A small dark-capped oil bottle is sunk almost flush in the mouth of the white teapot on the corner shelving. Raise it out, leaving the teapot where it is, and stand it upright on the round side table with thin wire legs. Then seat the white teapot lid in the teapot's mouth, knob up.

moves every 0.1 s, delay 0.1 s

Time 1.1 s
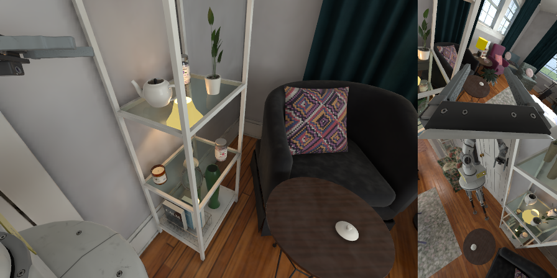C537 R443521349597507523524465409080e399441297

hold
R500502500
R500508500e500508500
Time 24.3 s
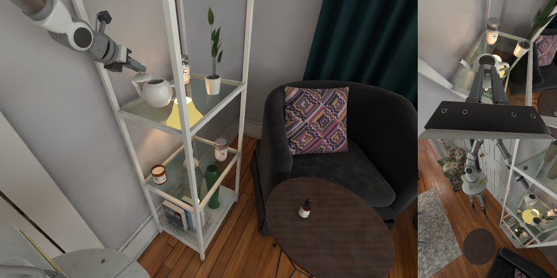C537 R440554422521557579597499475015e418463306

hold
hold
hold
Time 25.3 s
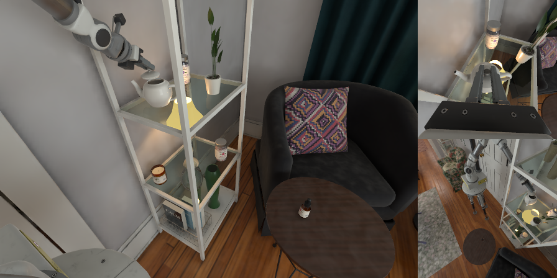C537 R444557436521557579597500474015e420469316

R502516511
R500513504
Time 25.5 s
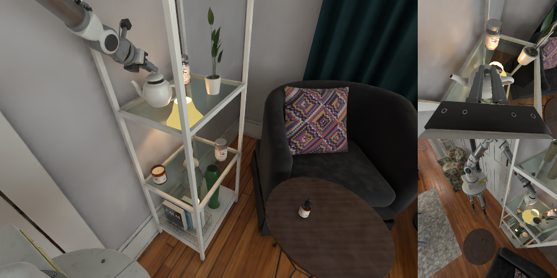C537 R445561440521557579597500474015e421473321

R500510500
R500508500
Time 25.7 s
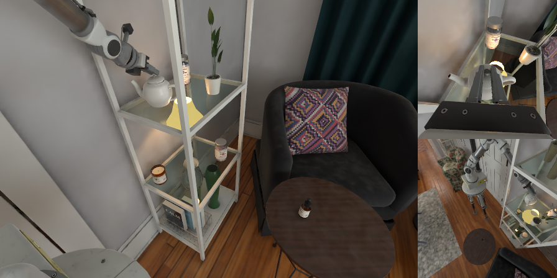C537 R445564440521557579597500474015e422474323

hold
hold
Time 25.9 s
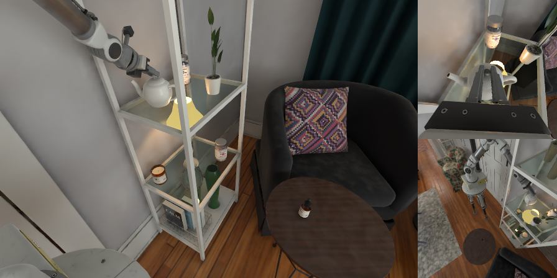C537 R445565440521557580597500474015e423475324

R500503499499500500530
hold
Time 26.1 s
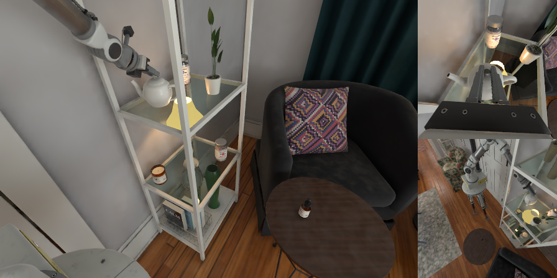C537 R445565440521557580597500474015e423475324

hold
hold
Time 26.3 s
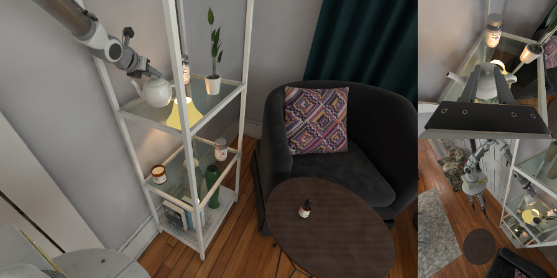C537 R445566440521557579597500474038e423475324

hold
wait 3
R498490492501500500500
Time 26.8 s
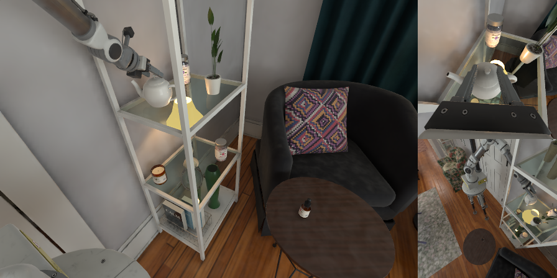C537 R445566440521557579597500474045e423475324

R496479483
R494470472
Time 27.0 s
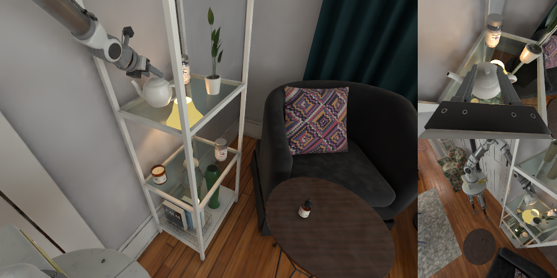C537 R445564439521557579597500474045e423474323

R492470465e488475461
R492470462
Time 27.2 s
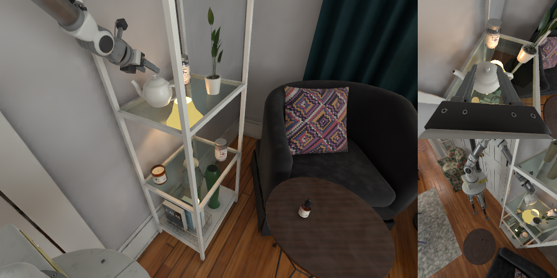C537 R443558433521557580597500475045e422468316

R492472463500501500500
R495480471
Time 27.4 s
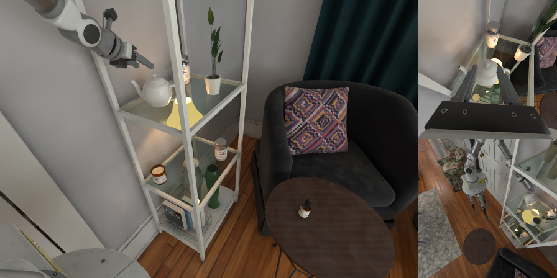C537 R441551425521556580597501475045e419463307

R496487481
R499494491
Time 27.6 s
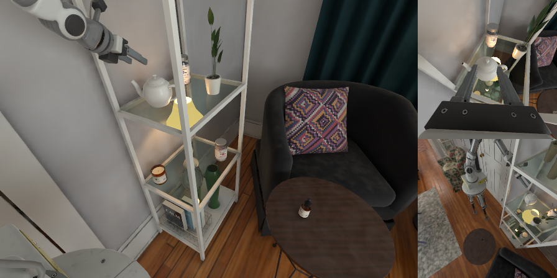C537 R439546419521556580597501474045e417460300

hold
hold
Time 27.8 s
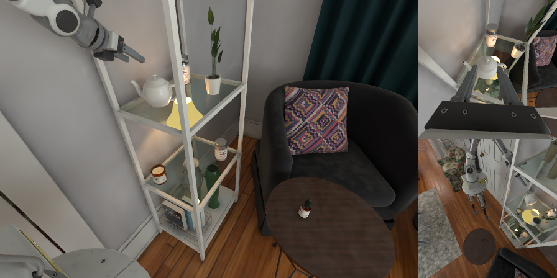C537 R439545416521556580597501474045e416459297

hold
hold
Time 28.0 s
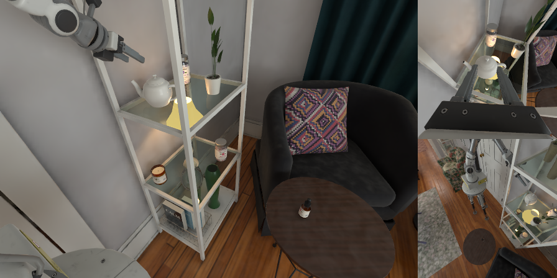C537 R439545416521557580597501474045e416459297

hold
hold
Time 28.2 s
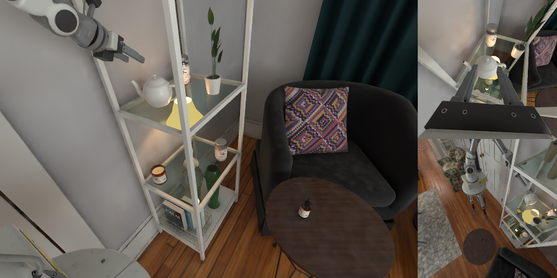C537 R439545416521557580597501474045e416459297

hold
hold
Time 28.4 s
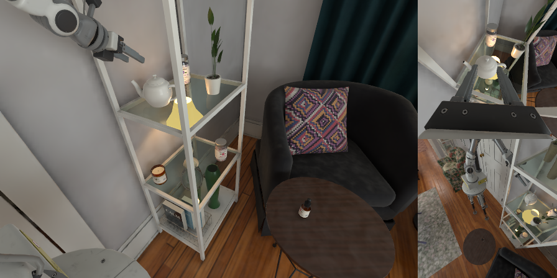C537 R439545416521557580597501474045e416459297

hold
hold
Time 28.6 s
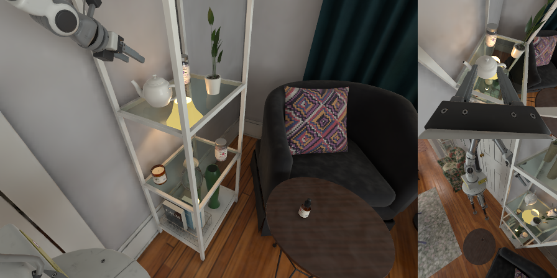C537 R439545416521557580596501474045e416459297

hold
hold
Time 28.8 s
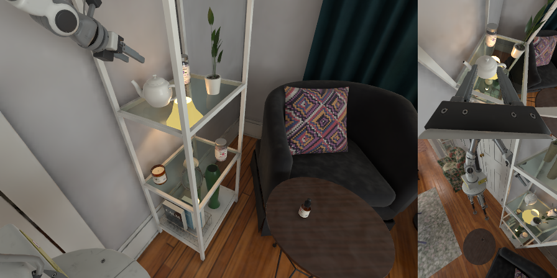C537 R439545416521557580596501474045e416459297

done
